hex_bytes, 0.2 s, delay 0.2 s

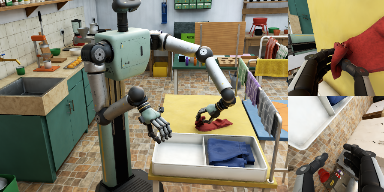R 57 647 1086, 47 75 -47, 53 -66 -52, 40, tips 0 -30 145, 23 28 147, 0 28 147, -23 28 147. L 329 811 1576, -63 69 35, 61 72 -33, 9, tips 0 12 143, 23 -10 146, 0 -14 147, -23 -11 146. Base. Camera 869, -1 37 93, 100 4 0

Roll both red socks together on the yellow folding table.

7FC7FF7FF800800800AF48008008008008008008008008008008008007FE8168307FA7EC7EBFFF800800800800800800800800800800800800800800800
